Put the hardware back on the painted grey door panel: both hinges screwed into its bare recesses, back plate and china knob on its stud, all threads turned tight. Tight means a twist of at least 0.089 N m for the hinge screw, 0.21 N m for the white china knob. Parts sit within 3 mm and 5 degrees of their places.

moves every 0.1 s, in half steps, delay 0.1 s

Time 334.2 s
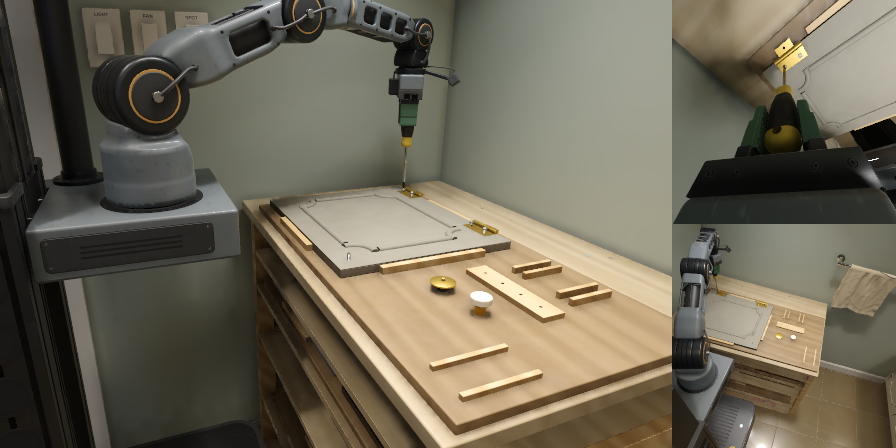C519 R544538544500600500517500401033e480484489

R499500497500384500500
R499500497500384500500
R500498496502384501500
R502500497502384501500
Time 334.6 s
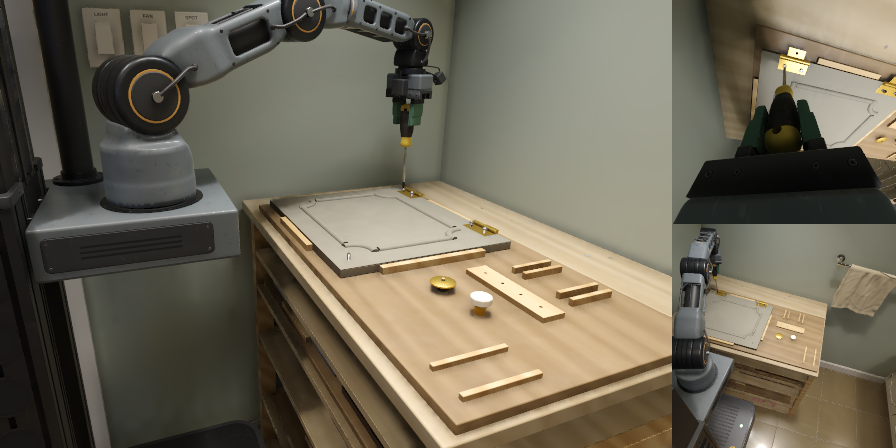C519 R543538543500600500587500450033e480483488

R502500497502384501500
R502500497500386500500
R502498497500386500500
R503498499502384501500
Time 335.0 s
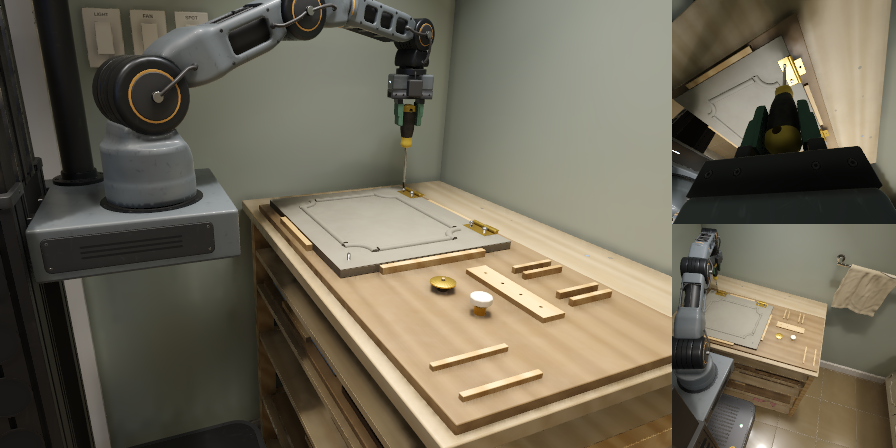C519 R544538542500600500594500534033e480482488

R504500500502394501500
R503508499500434500500
R501512498
R500508500500496500500
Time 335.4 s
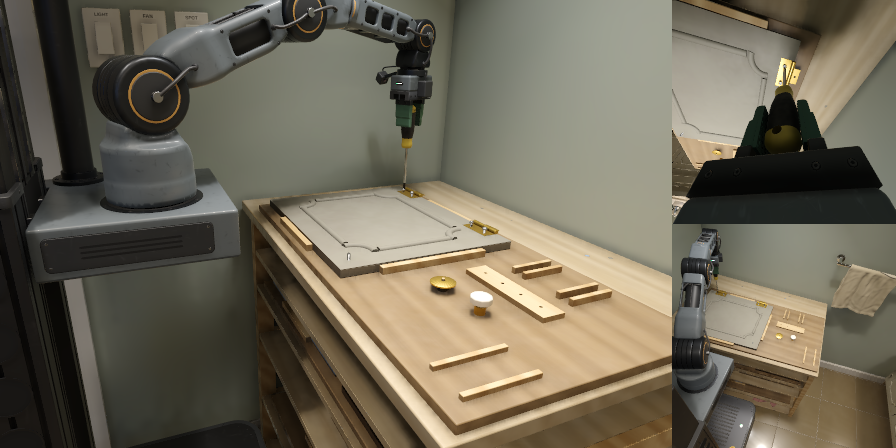C519 R544538542500600500565500576033e480483488

R500508500
hold
hold
R497508501500548500500
R497506501500596500500
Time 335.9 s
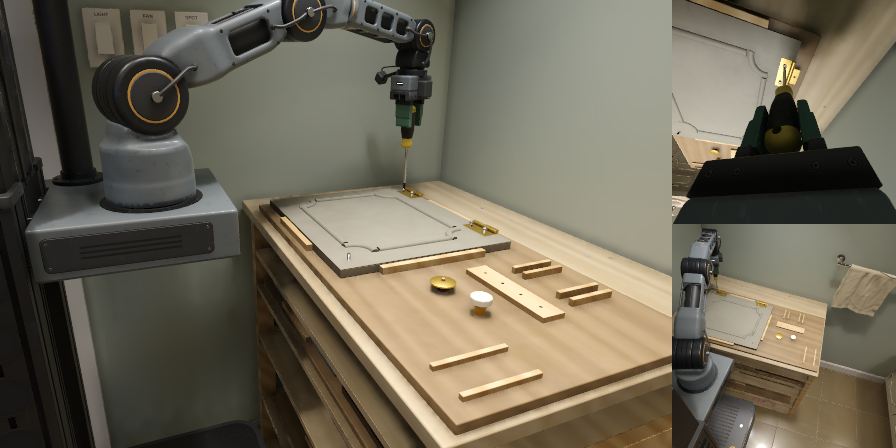C519 R544538542500600500567500574033e480483488

R497506501500614500500
R498506503500616500500
R498506503498618499500
R498506503498614499500
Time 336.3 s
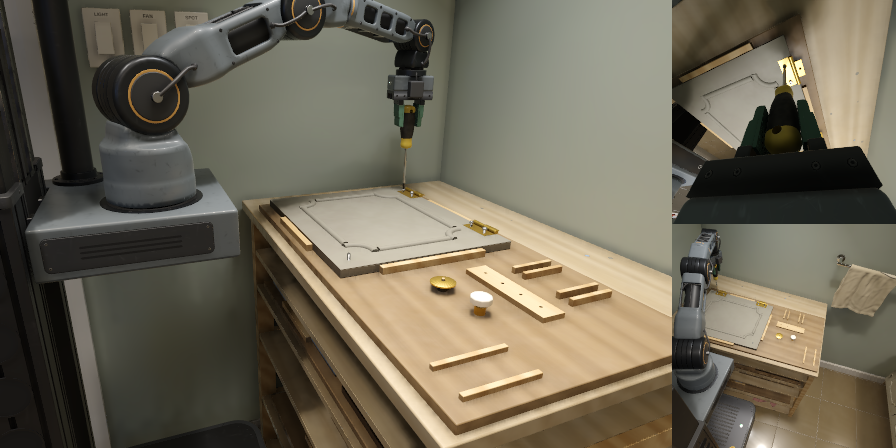C519 R544539543500600500600500499033e480483488

R499506502500616500500
R501506503500616500500
R500506504498616499500
R501506506498616499500
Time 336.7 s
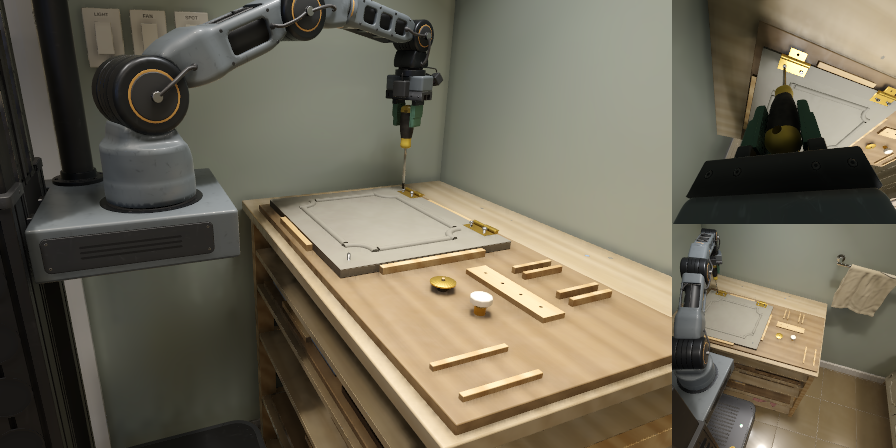C519 R543539543499600500565500424033e480483488

R501504503498616499500
R502504501500614500500
R502504501500614500500
R503504502500612500500
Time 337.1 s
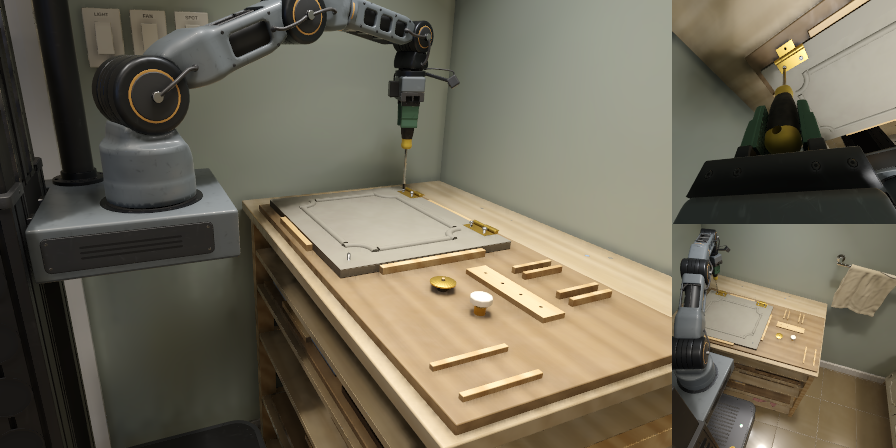C519 R544539544500600500484500401033e480484489

R503504502498612499500
R503504502498614499500
R503502499500612500500
R504502498501612498500
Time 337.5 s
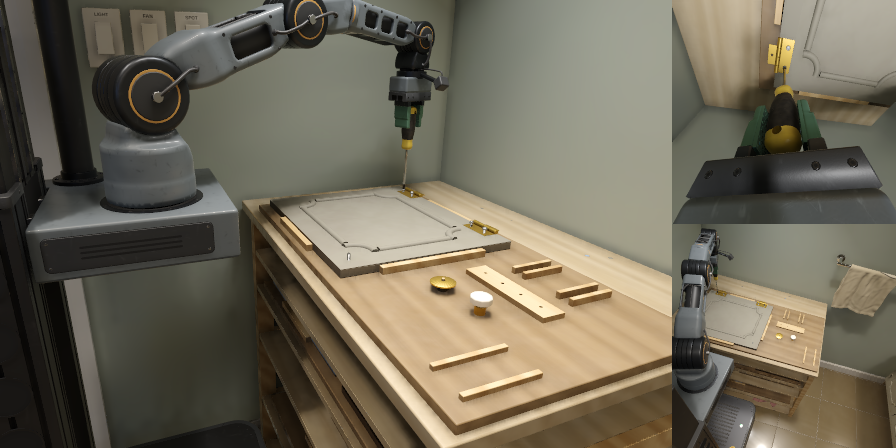C519 R544539544500600499415499447033e481486489

R503502499498614499500
R503502499498614499500
R502502497499612497500
R502500497499606497500
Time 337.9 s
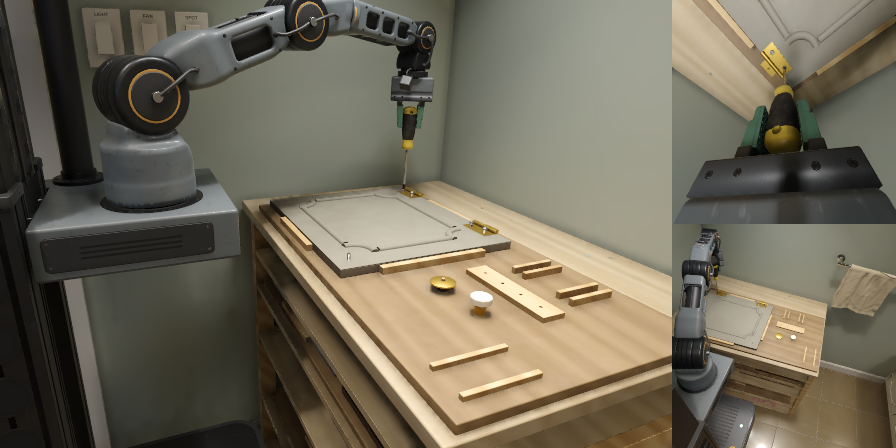C519 R545539544500600500405500530033e481486489

R503494499498566499500
R503490499500516500500
R500490500501464498500
R499494502500424500500
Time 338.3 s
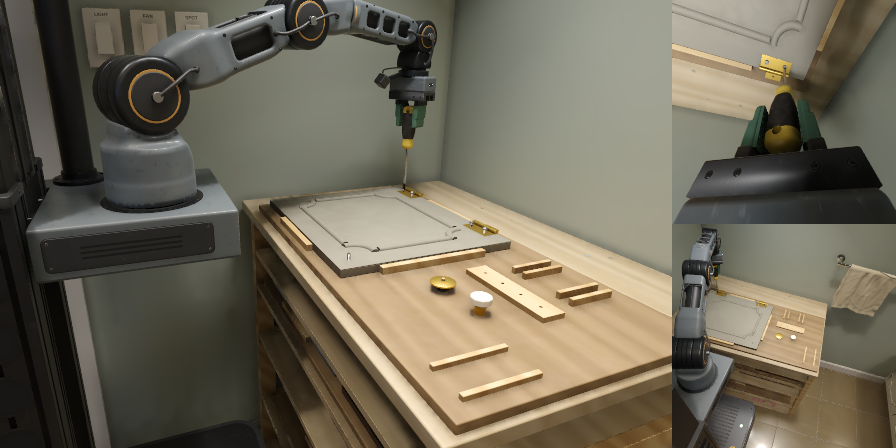C519 R545538543500600500421500561033e481486489

R498498503500400500500
R498500503502390501500
R497498501502386501500
R497498501502384501500
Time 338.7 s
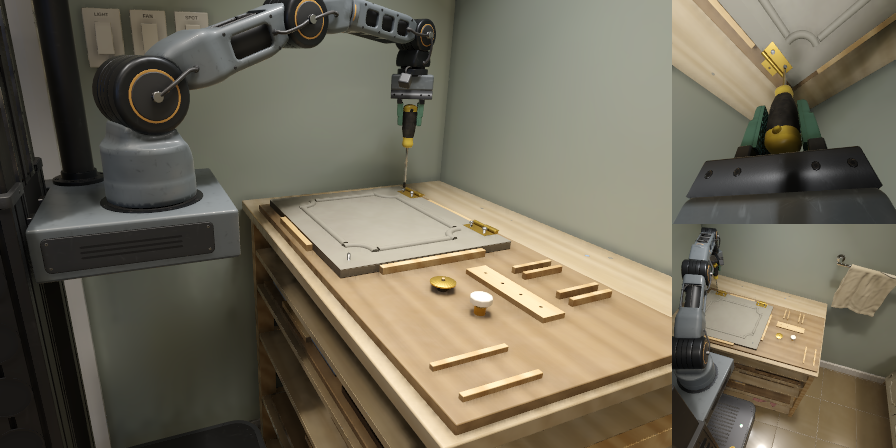C519 R545538544500600500401500489033e481485489

R497500501501384503500
R496500500501386503500
R496500500502386501500
R496498500502386501500
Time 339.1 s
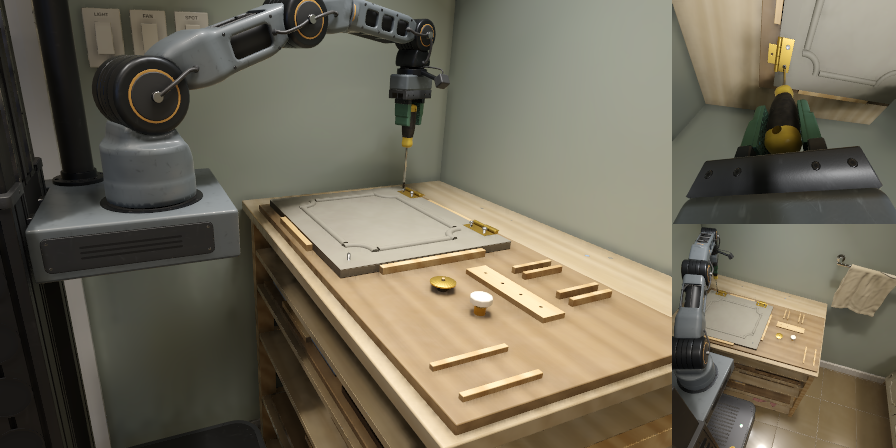C519 R544538544499600500445500417033e480485489

R497498498500386500500
R499500497500384500500
R498500496502384501500
R498500496502384501500
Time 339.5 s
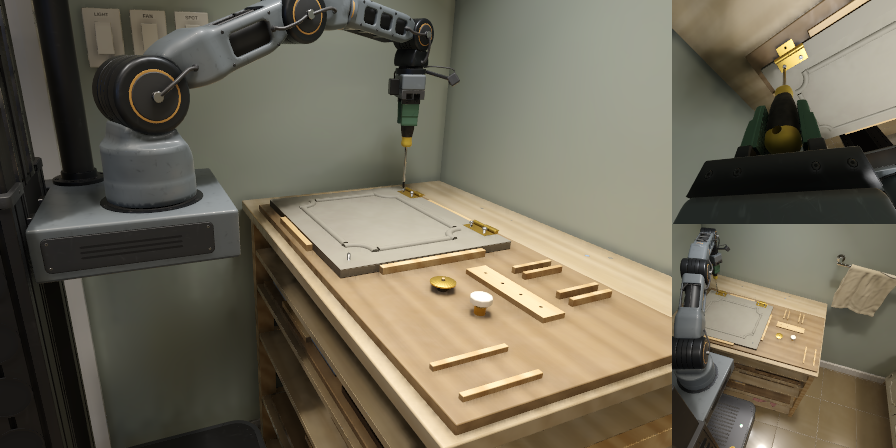C519 R544538544500600500528500404033e480483488

R500498496502386501500
R502498497500386500500
R502500497500386500500
R501500498502384501500
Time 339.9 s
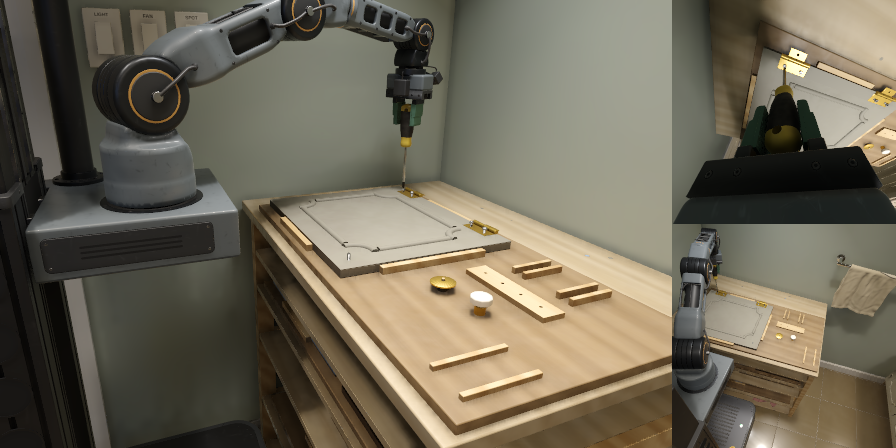C519 R544538543500600500591500460033e480482488

R502498497502384501500
R504498498500386500500
R504500498500384500500
R503502499502392501500
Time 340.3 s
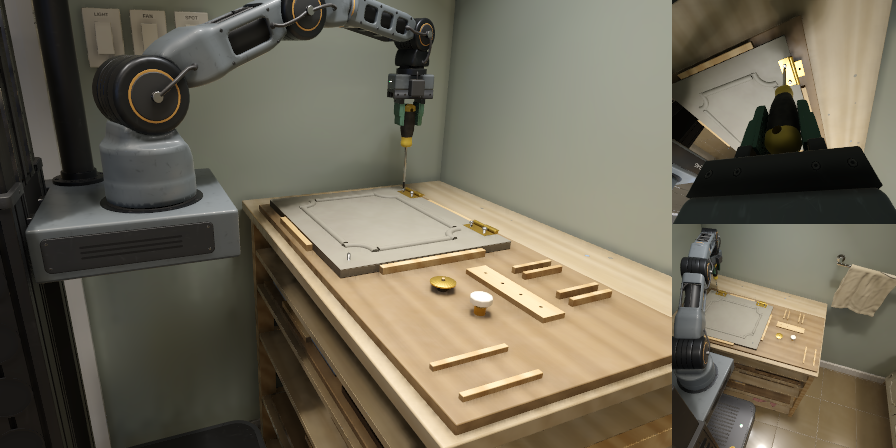C519 R544538543500600500590500544033e480483488

R503506499502434501500
R500510500500478500500
R500508500
hold
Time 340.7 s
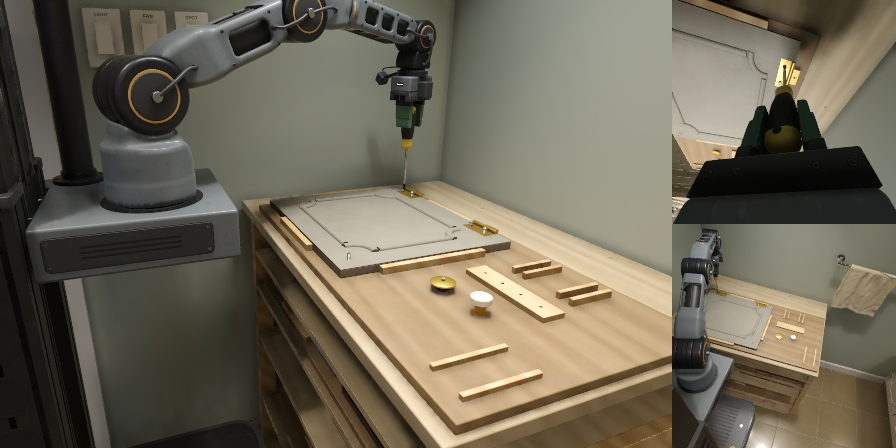C519 R544539543500600500565500576033e480483488

hold
R498502499498548499500
R497504498498596499500
R496504500498612499500
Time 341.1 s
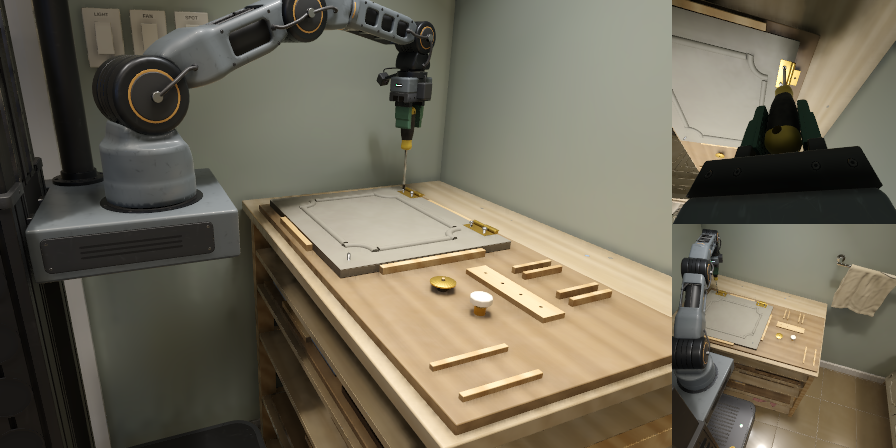C519 R544539543500600501582500558033e480482488

R497504501497614501500
R499504502497614501500
R499504502497616501500
R498504503497614501500
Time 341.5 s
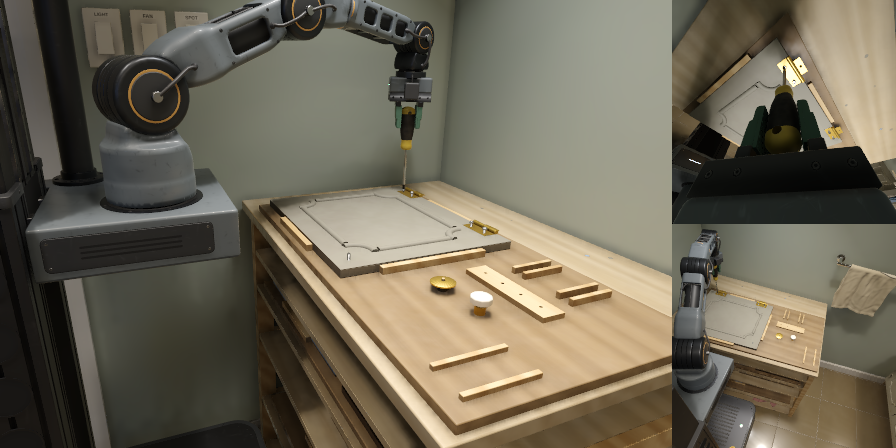C519 R544540543500600501597500476033e480483488

R498504503498614499500
R498504503498616499500
R501504503498614499500
R501504503499614502500
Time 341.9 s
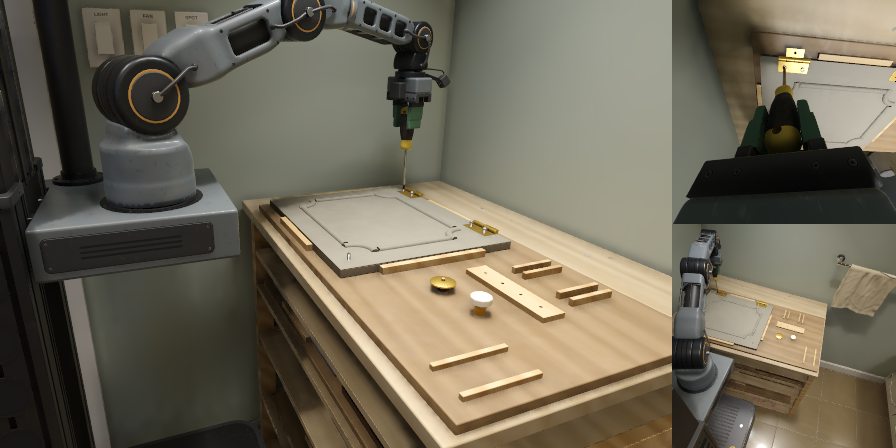C519 R544540544500600500544500410033e480483489

R501504503500616500500
R501504503498616499500
R503504502498616499500
R503504502500614500500
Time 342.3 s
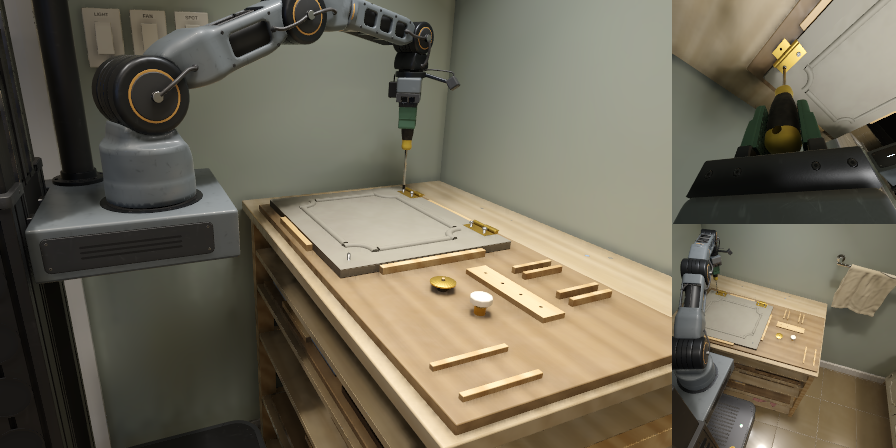C519 R544540544500600500460500409033e480485489

R504504500500614500500
R504504500498616499500
R503504499498610499500
R503504499499586497500
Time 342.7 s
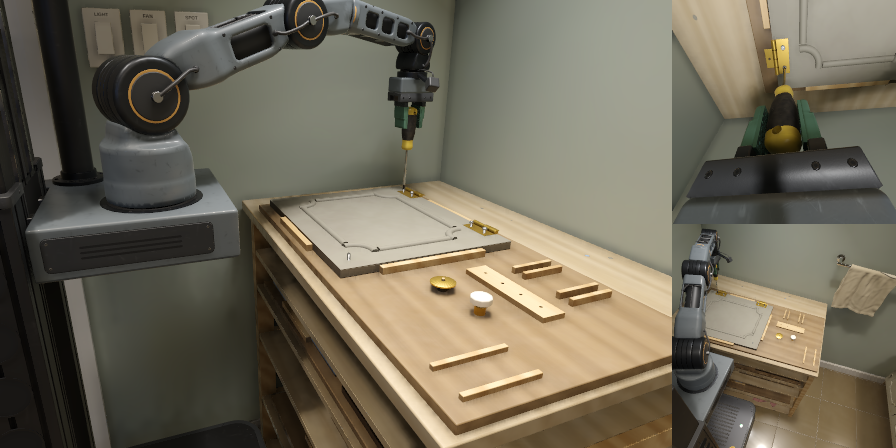C519 R545540544499600500404499471033e481486489

R503504499498564499500
R503504499498554499500
R501504498499548497500
R501504498501530498500
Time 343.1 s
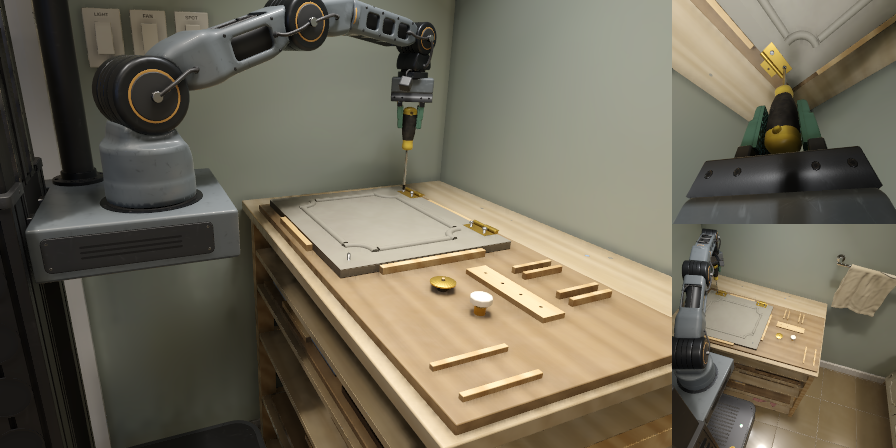C519 R545540544499600500402499520033e481486489

R502504501500510500500
hold
hold
R500496500
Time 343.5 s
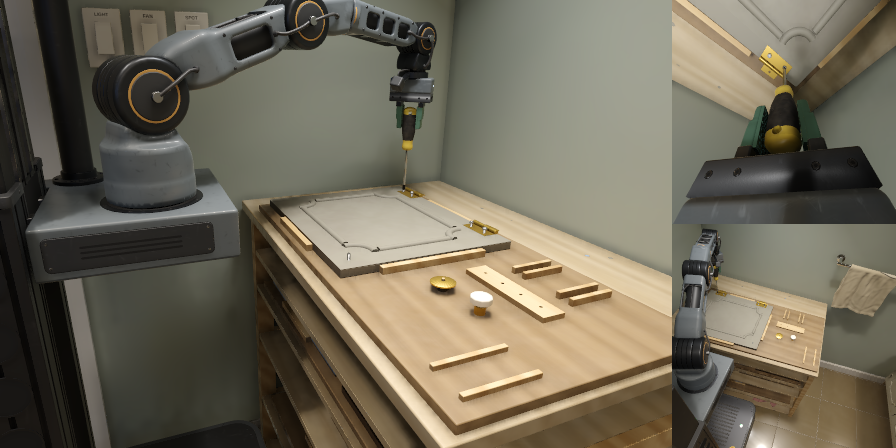C519 R545540544499600500404499528033e481486489

R502490501500492500500
R499490502500460500500
R499496502500426500500
R499498502500406500500
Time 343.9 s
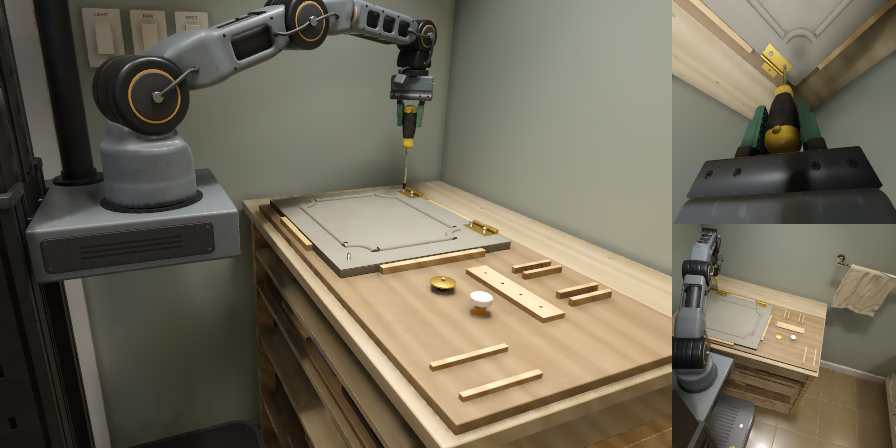C519 R545538544500600500400500508033e481486489

R496500502502398501500
R494500501502396501500
R496498500502394501500
R498498499502394501500
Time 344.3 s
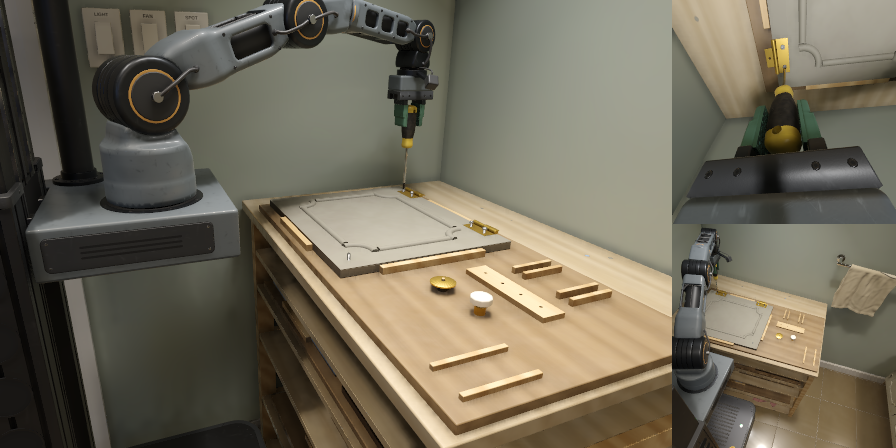C519 R544539544500600500423500437033e480485489

R498500499502394501500
R497500498500396500500
R497498498500394500500
R497498498501396503500
